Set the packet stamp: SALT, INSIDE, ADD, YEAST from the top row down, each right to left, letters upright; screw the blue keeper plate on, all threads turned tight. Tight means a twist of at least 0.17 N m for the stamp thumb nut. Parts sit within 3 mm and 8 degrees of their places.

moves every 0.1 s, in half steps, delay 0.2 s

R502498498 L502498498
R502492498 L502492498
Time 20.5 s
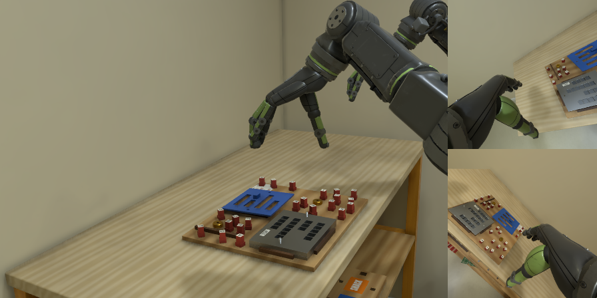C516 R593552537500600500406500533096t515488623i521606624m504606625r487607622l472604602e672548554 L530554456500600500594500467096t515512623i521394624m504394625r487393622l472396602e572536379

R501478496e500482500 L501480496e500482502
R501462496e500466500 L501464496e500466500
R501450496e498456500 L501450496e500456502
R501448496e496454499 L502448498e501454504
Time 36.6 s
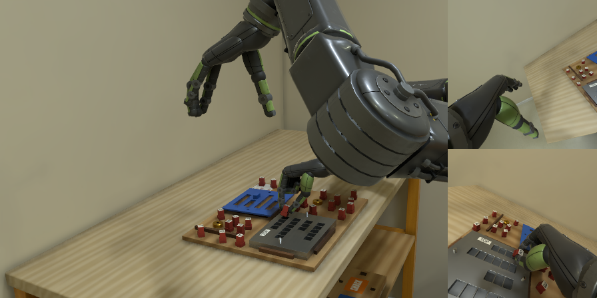C516 R534611516464593491419474553002t515535624i516557626m507545563r490543556l478541551e609559572 L505534436500600500591500459096t515512623i521394624m504394625r487393622l472396602e535526360

R503498504
hold
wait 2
R502502500500502500500
R502506502500506502500
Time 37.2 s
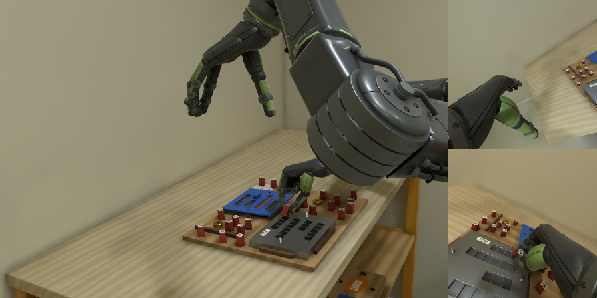C516 R534611516464593491419474553002t515535624i516557626m507545563r490543556l478541551e609559572 L505534436500600500591500459096t515512623i521394624m504394625r487393622l472396602e535526360

R503508504500508500500
R505504503501506492500
R507498503504502485500
R502498500508500476500
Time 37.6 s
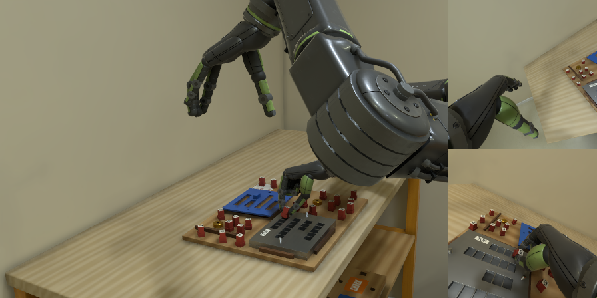C516 R535613517465593493421475556002t515535624i516557626m507545563r490543556l478541551e609560572 L505534436500600500591500459096t515512623i521394624m504394625r487393622l472396602e535526360

R496502499509500470500e460470481
R491504497509500468500
R491506497507500472500t501511497i501488496
R491506497506500477500
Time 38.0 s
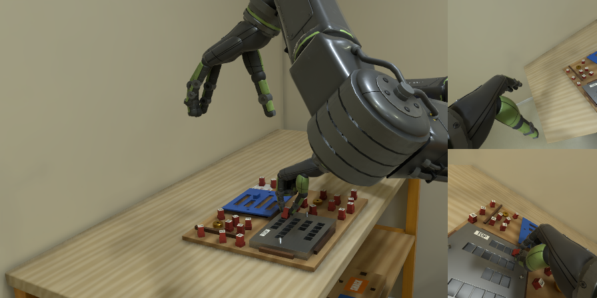C516 R534613517483598498418487556002t516535624i516558626m507545563r490543556l478541551e603556569 L505534435500600500591500459096t515512623i521394624m504394625r487393622l472396602e535526360

R496504499503500483500
Ri502489496
Ri502490497
R502498502t501510497
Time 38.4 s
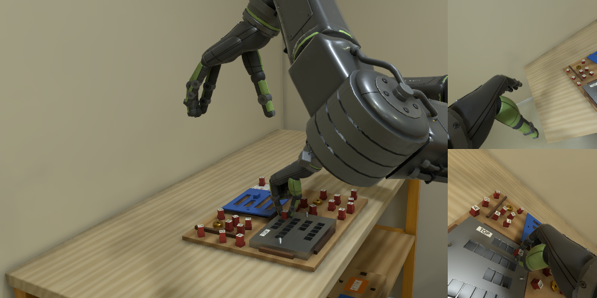C516 R533615516498600501417498555002t516534625i516557626m507545563r490543556l478541551e596553565 L504534435500600500591500459096t515512623i521394624m504394625r487393622l472396602e535526360

hold
Rt500505499i500495499
Rt500499500i499500500
Rt500498500i500502500
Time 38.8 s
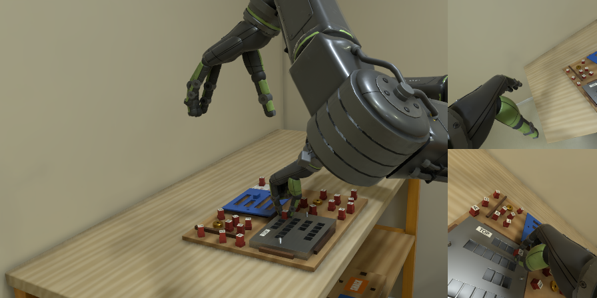C516 R533615516498600501417498555002t516534625i516558626m507545563r490543556l478541551e596553565 L505534435500600500591500459096t515512623i521394624m504394625r487393622l472396602e535526360

Rt500496500i500504500
Rt500495499i499507499m500500502r500499502l500499501
Ri499505499m500497504r500496504l501497503
Rt500499500m500500505r500499505l501498505
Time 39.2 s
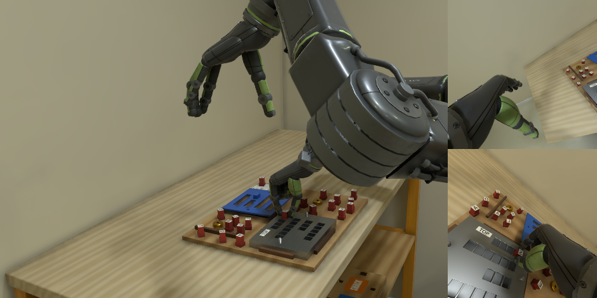C516 R533615516498600501417498555006t515531625i516560626m507545563r490543556l478541551e596553565 L505534435500600500591500459096t515512623i521394624m504394625r487393622l472396602e535526360

Rm500498506r500499503
R502494502m500500507r500500506
R502486502i500499500l500501503
R495476497t500499500i500501500m499501504r500499505
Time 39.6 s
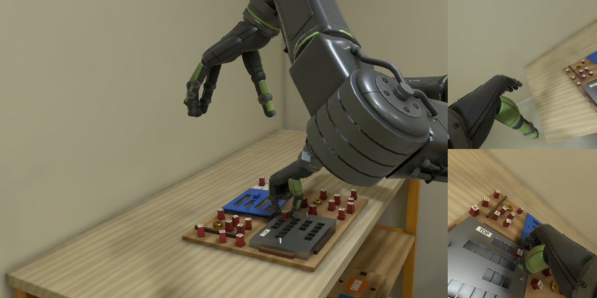C516 R533614516498600501417498555010t515529625i515565625m507543570r490541561l478539556e596553565 L505534435500600500591500459096t515512623i521394624m504394625r487393622l472396602e535526360

R485466493500496500500r500500502l500500503
R462470482500490498500
R434484469500486498500m500500501e457484465
R414494462500482498500l501500501
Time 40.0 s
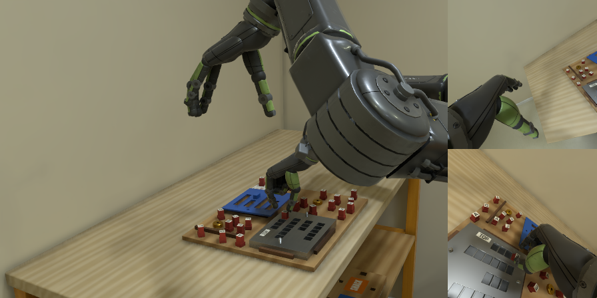C516 R530609515498600501415498553011t515528625i515565625m506543574r490540566l478540558e595551565 L505534436500600500591500459096t515512623i521394624m504394625r487393622l472396602e535526360

R408498459500480498500
R421500463500484500500
R449506476500490502500
R474508488498494502500
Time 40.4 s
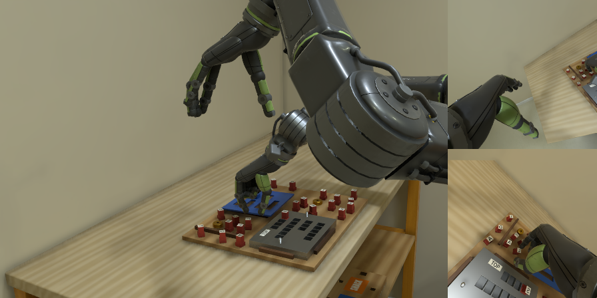C516 R511608507501600501409500542011t515528625i515566625m506543574r490540566l479539560e585549555 L504534435500600500591500459096t515512623i521394624m504394625r487393622l472396602e535526360

R491510497
R500508502
hold
hold
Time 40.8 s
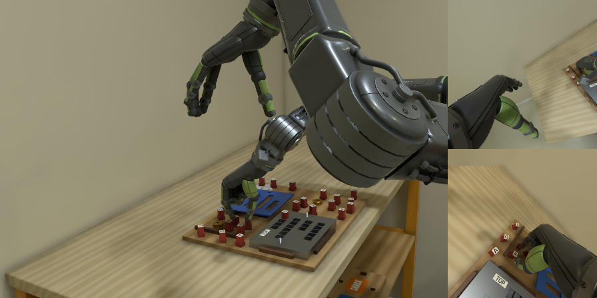C516 R506611504500600500408500538011t515528625i515566625m506543574r490540566l479539560e581551550 L505534435500600500591500459096t515512623i521394624m504394625r487393622l472396602e535526360

R504498499
hold
hold
R502498502
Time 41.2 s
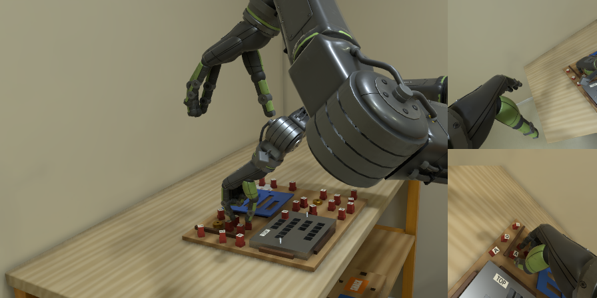C516 R506611504500600500408500538011t515528625i515566625m506543574r490540566l479539560e581552550 L505534435500600500591500459096t515512623i521394624m504394625r487393622l472396602e535526360

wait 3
R500510500500498500500i500499500
R498520500
R500524500
R502522502t500506500i500495500
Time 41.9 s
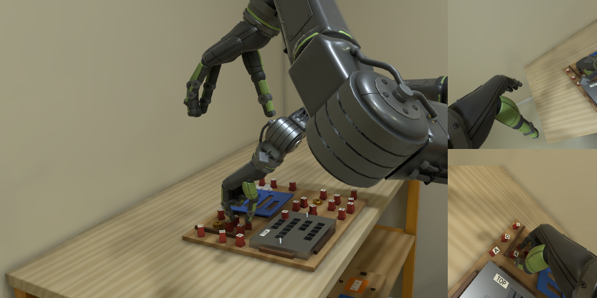C516 R505613504500600500407500537011t515528625i515566625m506543574r490540566l479539560e581553550 L505534435500600500591500459096t515512623i521394624m504394625r487393622l472396602e535526360

R502514502
Ri500495500
R504498499t499505500i500495500
Rt500503499i500497499
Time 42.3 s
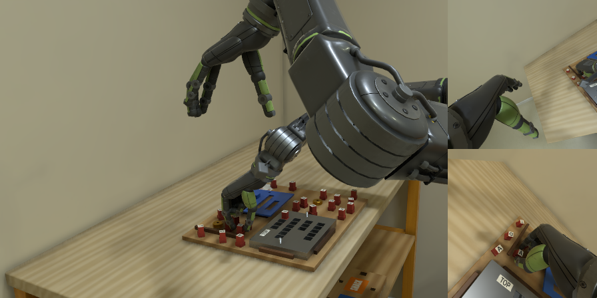C516 R505617504500600500407500537006t515532625i516562626m506543574r490540566l479539560e581555549 L505534435500600500591500459096t515512623i521394624m504394625r487393622l472396602e535526360

Rt500507498i501493498m500500498r500500498l500500498
Rt501511496i502489496m500500497r500500497
Rt501511496l501500497
R502496502t501511496i502489496m500500497r500500497
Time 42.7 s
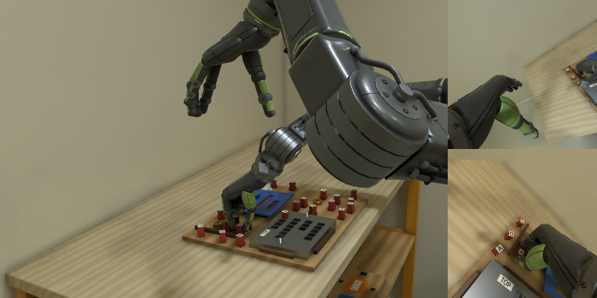C516 R505617504500600500407500537001t515535624i516559625m506543574r490540565l479539559e581555549 L505534435500600500591500459096t515512623i521394624m504394625r487393622l472396602e535526360

R502490502m500500497r500500497l501501498e498486498
R502478502t501511497m500500497l500500498e500482502
R507460503502500498500m500500497r500500497l500500498
R517450507503504493500
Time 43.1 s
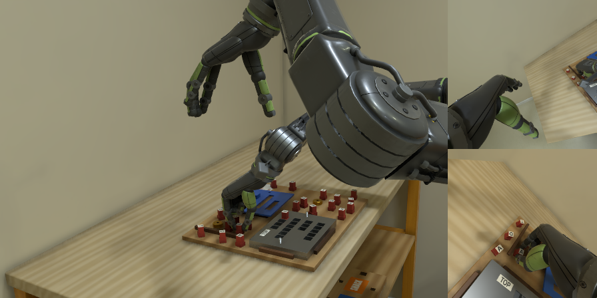C516 R505616504500600500407500537001t515535624i516558625m506544570r490540562l479540556e581554550 L505534435500600500591500459096t515512623i521394624m504394625r487393622l472396602e535526360

R543454515507508483500m500500497r500501497l500501498
R569470523511514470500
R584484526514518463500m500500497r500501498l500501498
R584498528514516461500e502480502
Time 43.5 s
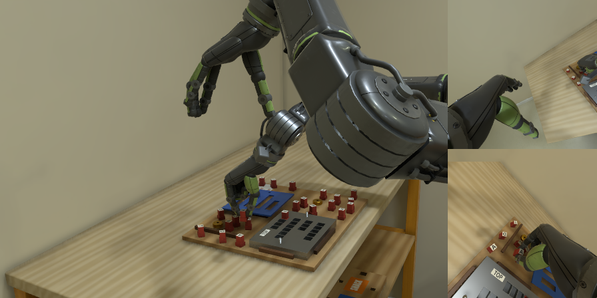C516 R510607506507600503409505540001t515535624i516558625m506544567r490540559l479540554e581549551 L505534435500600500591500459096t515512623i521394624m504394625r487393622l472396602e535526360

R561514522509512470500t502511497m500501497r500501498l500501498
R535524512503508483500
R517524505
R507518503502500498500i501490497r499502499
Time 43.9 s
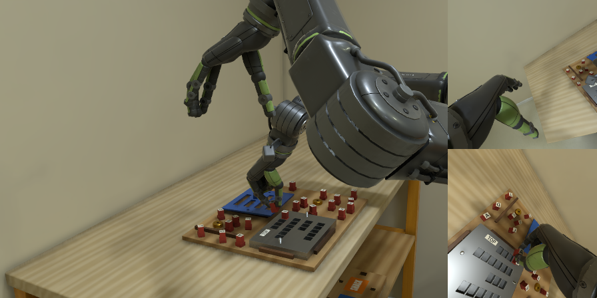C516 R526607511532594509417523552001t515535624i516558625m506544564r490541557l478541552e582545551 L505534435500600500591500459096t515512623i521394624m504394625r487393622l472396602e535526360

R502508500
R502502500
hold
hold
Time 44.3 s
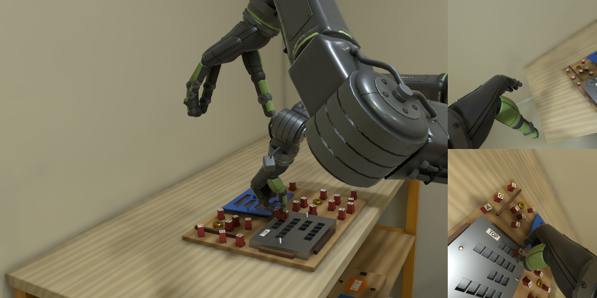C516 R528611512535593509419525553001t516536624i516559625m506545563r490543556l478542551e582547551 L505534435500600500591500459096t515512623i521394624m504394625r487393622l472396602e535526360

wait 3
R504500499
R508502499502502502500
R510506498505504505500
R506504499503502508500
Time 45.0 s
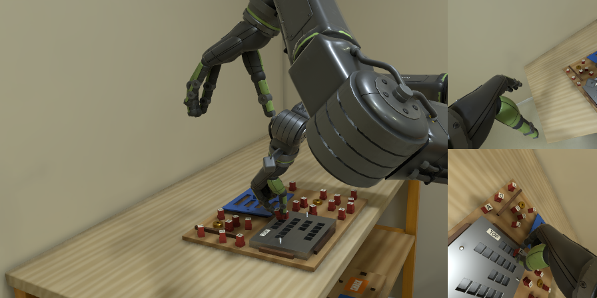C516 R529612511535593510419524553001t516536624i516559625m506545563r490543556l478542551e582547551 L505534435500600500591500459096t515512623i521394624m504394625r487393622l472396602e535526360

R500502500498500514500
R498500500496500521500
R505502503493502528500
R511504504491502532500
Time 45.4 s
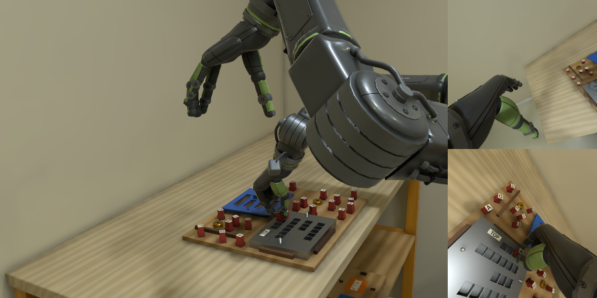C516 R528613511525596510417516554001t515535624i516559625m506545563r490543556l478542551e583548553 L505534435500600500591500459096t515512623i521394624m504394625r487393622l472396602e535526360

R513506506493500528500
R513508506494500523500
R511508504494500521500e524510522
R509504503496500515500e514506512
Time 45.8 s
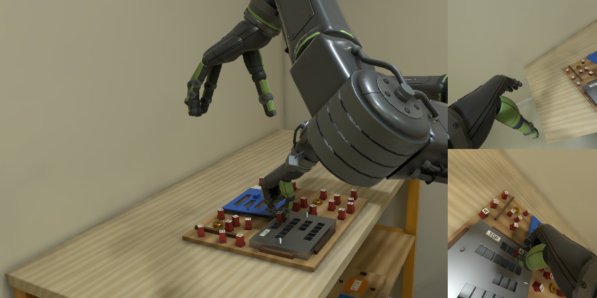C516 R530614511504600504416501554001t515535624i516558625m506545563r490543556l478542551e589551559 L505534435500600500591500459096t515512623i521394624m504394625r487393622l472396602e535526360

Re505498505
hold
hold
R504500501500500500500
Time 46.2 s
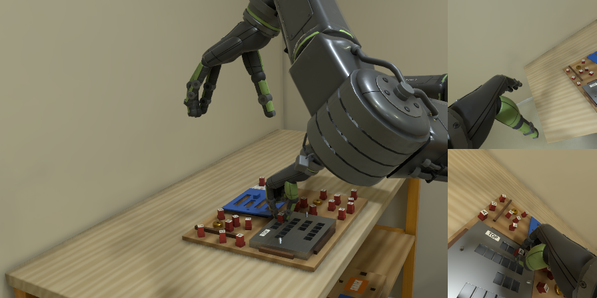C516 R530615512498600503416497554001t516535624i516559625m506545563r490543556l478542551e591552561 L505534435500600500591500459096t515512623i521394624m504394625r487393622l472396602e535526360

Rt501505499i501495499
Rt500499500i500501500
Rt500497500i500502500
Rt500495500i499504500
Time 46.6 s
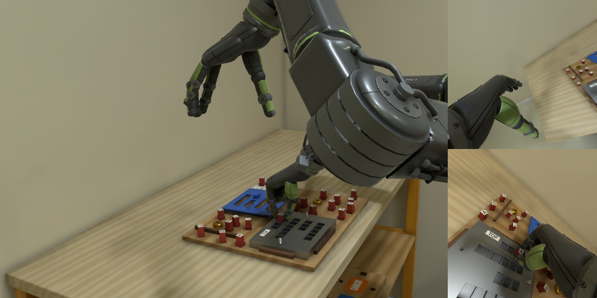C516 R531615512498600502416497554002t516535624i516560626m506545563r490543556l478542551e591551561 L505534435500600500591500459096t515512623i521394624m504394625r487393622l472396602e535526360

hold
Rt500496500
Rt500496500
Rt500496501
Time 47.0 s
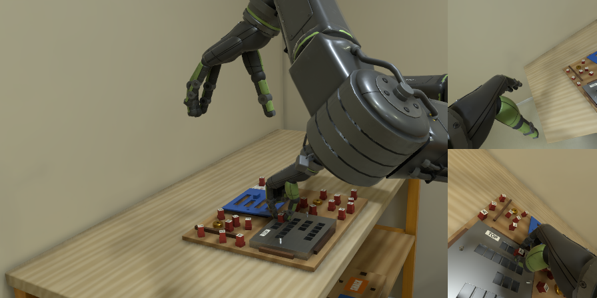C516 R531615512498600503416497554006t516533624i515563626m506545563r490543556l478542551e591551561 L505534435500600500591500459096t515512623i521394624m504394625r487393622l472396602e535526360

Rt500496501
Ri500500499
R502494500
R502484500
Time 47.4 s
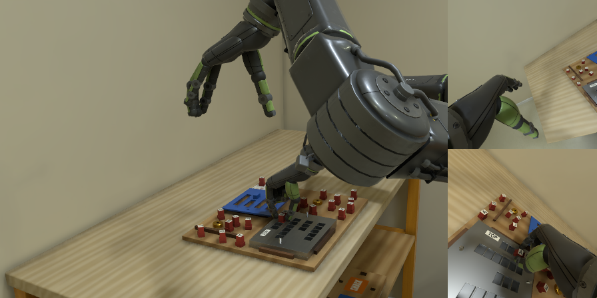C516 R531615512498600503416497554008t516531624i515564626m506545563r490543556l478542551e591551561 L505534435500600500591500459096t515512623i521394624m504394625r487393622l472396602e535526360

R492472501500494500500t500497500i500502500m500499505r500498504l500498504
R476466502498484500500t500499500m500499504l500499503
R452474502498466498500m500499508r500498507l501498506
R428488504497450496500r500500504l501500503
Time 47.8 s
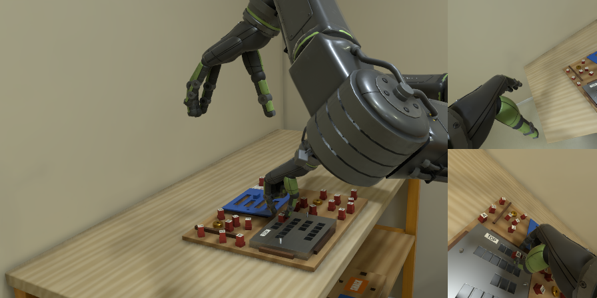C516 R529611512498600502414497551012t515528625i515564625m506544565r490542557l478541553e592550561 L505534435500600500591500459096t515512623i521394624m504394625r487393622l472396602e535526360

R423498503498450498500r500500503l500500503
R438504503498458500500m500500502r500500502l500500502e488498490
R464508502500474500500m500500502r500500502
R488508500500488502500m500500502r500500502
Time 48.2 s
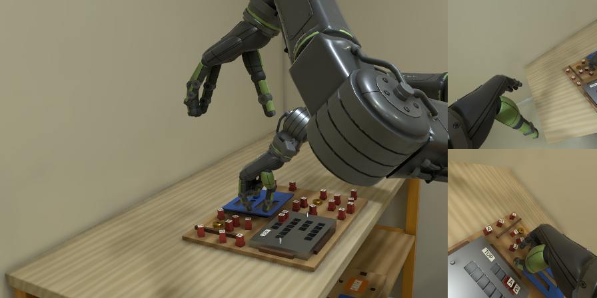C516 R514609512500600501402500520012t515527625i515566625m506543571r490541563l478540557e592548562 L504534436500600500591500459096t515512623i521394624m504394625r487393622l472396602e535526360

R500508500m500500502r500500502l501500501
hold
Rr500499501
Rl500499501
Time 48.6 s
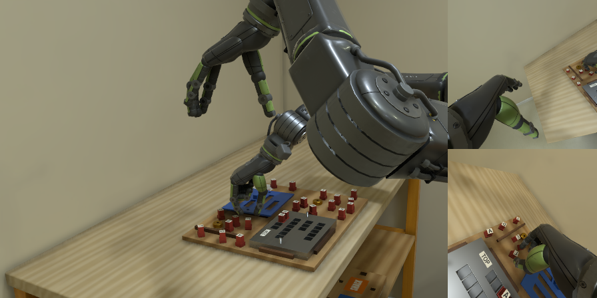C516 R511611512500600501401500511012t515527625i515565625m507543573r490541565l478540559e591548561 L505534435500600500591500459096t515512623i521394624m504394625r487393622l472396602e535526360

hold
R504498499
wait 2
Rt500501499
R500508500
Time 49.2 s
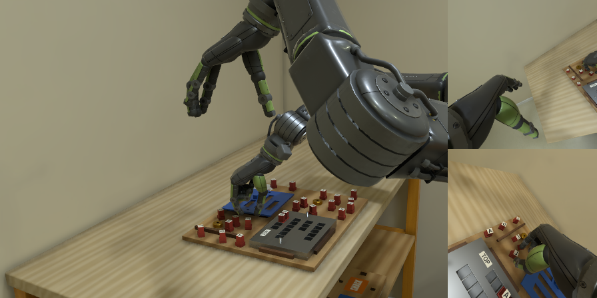C516 R511611512500600501401499512012t515527625i515565625m507543574r490540566l478539560e591549561 L505534435500600500591500459096t515512623i521394624m504394625r487393622l472396602e535526360

R500520498498500500500
R502524498
R502522500500500500500t499503500i500496500
R502512500
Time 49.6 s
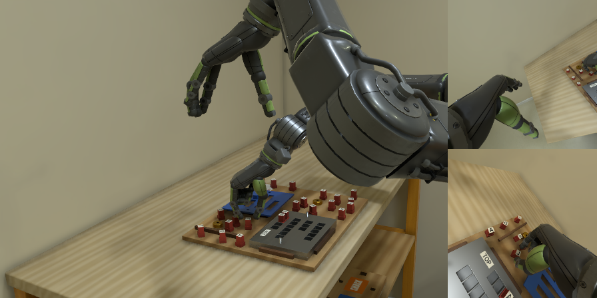C516 R510614512500600500401500512011t516528624i515565625m507543574r490540566l478539560e590550560 L505534435500600500591500459096t515512623i521394624m504394625r487393622l472396602e535526360

Ri500496500
Rt500503500i500496500
Ri500496500
Rt500503500i500496500
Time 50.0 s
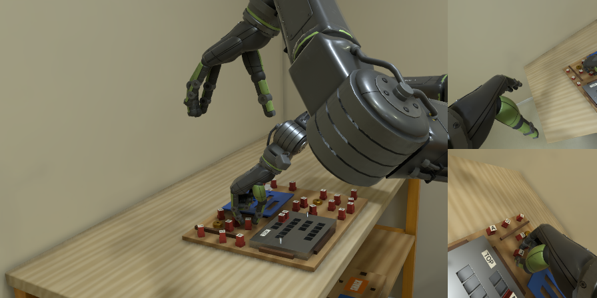C516 R510617512500600500401500512005t515532624i515561625m507543574r490540566l478539560e590552560 L505534435500600500591500459096t515512623i521394624m504394625r487393622l472396602e535526360

Rt500503500i500497500
Rt501500500i500498499
Rt501504499i501494498m500500499r500500499l501501499
Rt501508497i502490496m500500497r500500497l501500497
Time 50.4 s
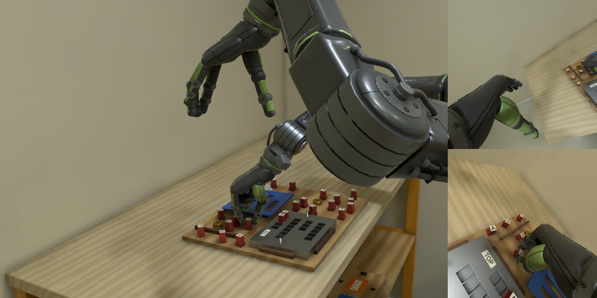C516 R510617512500600500401500512003t515533624i516559626m507543574r490540566l478539560e590552560 L505534435500600500591500459096t515512623i521394624m504394625r487393622l472396602e535526360

Rt501511497i502490497
R504492501m500500497r500500497l501500497
R504482501m500500497r500500497l501501497
R506464499502502498500m500500497
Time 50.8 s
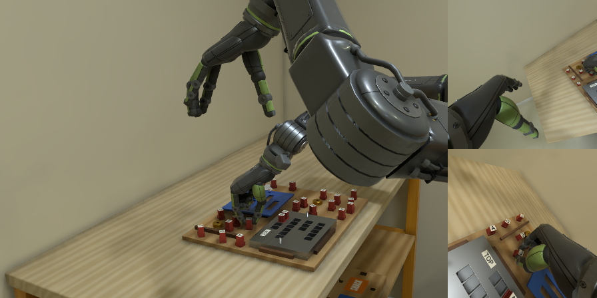C516 R511616512500600500401500512001t515534624i517557625m507543571r490540563l479539557e590552560 L505534435500600500591500459096t515512623i521394624m504394625r487393622l472396602e535526360

R511450496503508493500m500500497r500500497l500500498
R529454489509522484500m500500497r500501497l500500498e476460476
R546468484518538473500e463456460
R556484482520546464500m500500497r500501497l500501498e452464443
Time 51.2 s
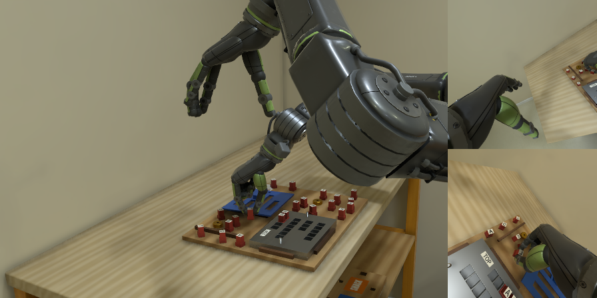C516 R512609511504600502401503517001t515534624i517557625m507543568r490540560l479540554e590548560 L505534436500600500591500459096t515512623i521394624m504394625r487393622l472396602e535526360

R556500482518546462500e453484441
R540510487511534472500
R524524496505518483500m500501498r500501499l500501499
R513524502503508493500
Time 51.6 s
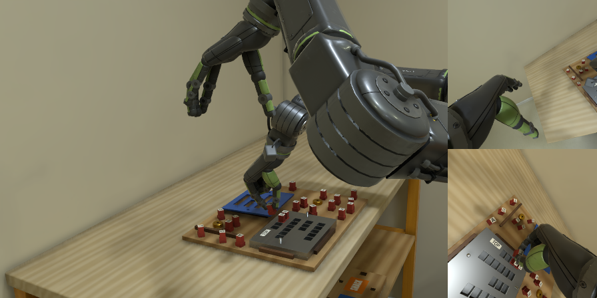C516 R524606507530595509415522548001t515534624i517557625m507543565r490541557l479540552e581541550 L505534435500600500591500459096t515512623i521394624m504394625r487393622l472396602e535526360

R506516501
Rm500501499r499501499
R502500500
hold
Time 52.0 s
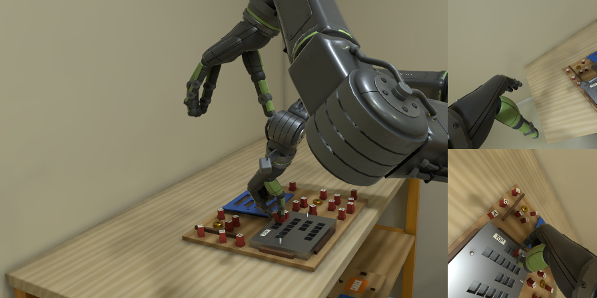C516 R526611507535593509419525553002t515534624i517557625m507544563r490542556l478541551e579543547 L505534436500600500591500459096t515512623i521394624m504394625r487393622l472396602e535526360

hold
hold
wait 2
R504504501502504500500
R504510501504508501500
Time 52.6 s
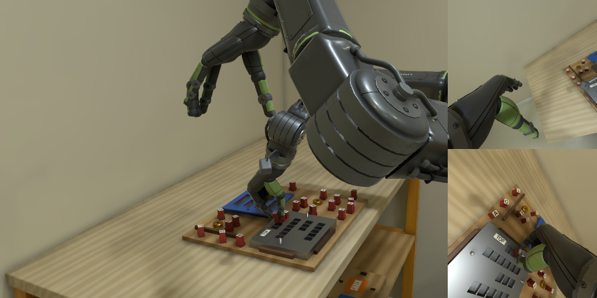C516 R526611507535593509419525553002t515534624i517557625m507545562r490542556l478541551e579544547 L505534435500600500591500459096t515512623i521394624m504394625r487393622l472396602e535526360

R500508500500506512500
R498500500496504521500
R505500503493502528500
R511504504492500534500
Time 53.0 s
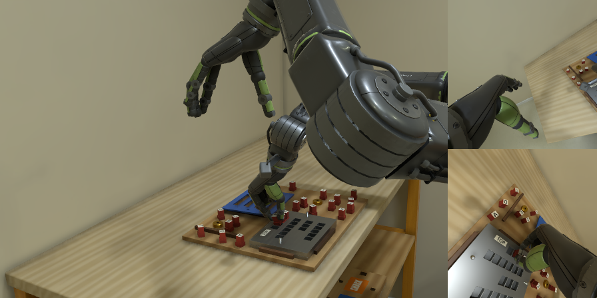C516 R526613507528596507420519557002t515534624i517557625m507545562r490542556l478541551e579545548 L504534435500600500591500459096t515512623i521394624m504394625r487393622l472396602e535526360

R515508505492500536500
R517510505493500532500t502508498i501493498
R513506504495500519500t500503499i500498499
Rt500499500i500501500
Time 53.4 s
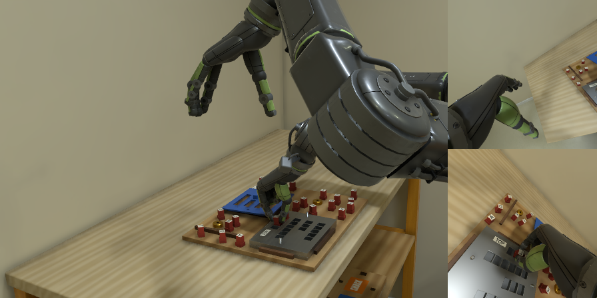C516 R527614507503600502417502556002t515534624i517557625m507545562r490542556l478541551e586548556 L505534435500600500591500459096t515512623i521394624m504394625r487393622l472396602e535526360

Rt500496500i500503500
R502500502500500500500i500503500
Rt500497500
Rt499500500
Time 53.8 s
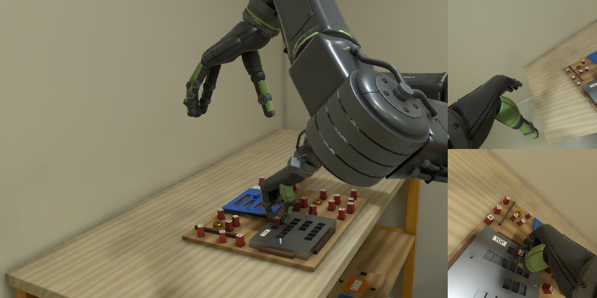C516 R528615507500600501417500556006t515531624i517559625m507545562r490542556l478541551e587548557 L504534435500600500591500459096t515512623i521394624m504394625r487393622l472396602e535526360

Ri499502500
R502496500i499502500
R502490500i499503500
R500480500i500503500m500500502r500499502l500500502e500482500
R492468501500494500500i500502500m500499505r500499504
